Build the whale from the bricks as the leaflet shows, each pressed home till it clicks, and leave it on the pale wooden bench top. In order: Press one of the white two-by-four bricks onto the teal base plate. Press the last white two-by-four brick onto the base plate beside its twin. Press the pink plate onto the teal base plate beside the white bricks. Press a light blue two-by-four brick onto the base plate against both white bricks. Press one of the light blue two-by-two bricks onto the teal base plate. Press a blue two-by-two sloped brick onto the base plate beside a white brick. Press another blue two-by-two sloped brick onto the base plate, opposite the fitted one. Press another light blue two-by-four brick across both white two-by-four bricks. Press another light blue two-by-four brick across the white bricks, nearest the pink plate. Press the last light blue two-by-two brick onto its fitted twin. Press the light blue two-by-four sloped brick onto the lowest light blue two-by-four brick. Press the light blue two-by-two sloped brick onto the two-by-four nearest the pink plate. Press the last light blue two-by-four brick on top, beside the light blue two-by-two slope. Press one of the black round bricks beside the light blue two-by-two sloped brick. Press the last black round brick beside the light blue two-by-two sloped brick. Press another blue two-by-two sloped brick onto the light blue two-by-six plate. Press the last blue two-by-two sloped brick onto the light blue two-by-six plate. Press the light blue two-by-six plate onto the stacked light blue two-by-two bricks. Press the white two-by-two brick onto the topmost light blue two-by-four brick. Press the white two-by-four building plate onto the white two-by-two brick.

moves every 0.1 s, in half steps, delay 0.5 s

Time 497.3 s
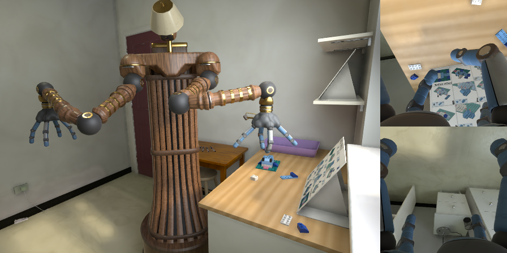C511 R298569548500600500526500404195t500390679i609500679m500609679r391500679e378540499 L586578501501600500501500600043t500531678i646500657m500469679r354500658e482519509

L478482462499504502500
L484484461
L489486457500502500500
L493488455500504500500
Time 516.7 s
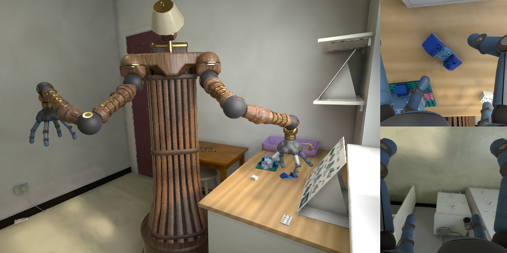C511 R298569549500600500526500404195t500390679i609500679m500609679r391500679e378539499 L639627545500600500511500401097t500565679i643500661m500448679r354500657e549527502

Lt500488488m500504496
Lt500489487m500503498
Lt500490492m500500499
Lt500495499i502500498m500507496r502500502
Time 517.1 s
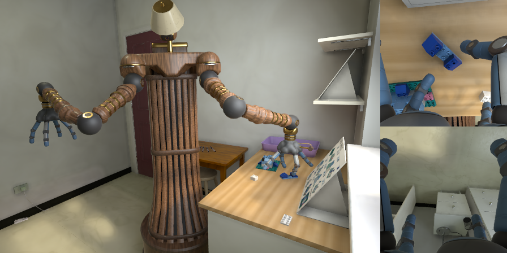C511 R298569549500600500526500404195t500390679i609500679m500609679r391500679e378539499 L639627545500600500511500401066t500549679i643500661m500464667r354500657e549527502

Lt500504503i503500497m500502500r499500500
Lt500501498
Lt500499497
Lt500496497m500501500
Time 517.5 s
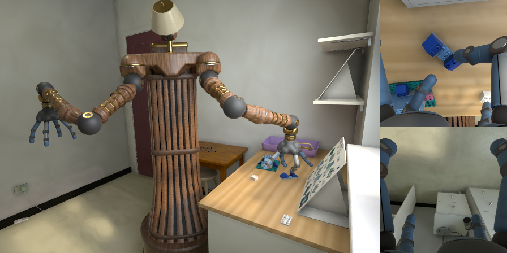C511 R298569549500600500526500404195t500390679i609500679m500609679r391500679e378539499 L639627545500600500511500401045t500532664i643500661m500468663r354500657e549527502

Lt500495497i502500498m500509495r503500503
Lt500500499i504500496m500499500r501500500
Lt500501499i504500496m500502499r501500500
Lt500500501m500495502r499500499
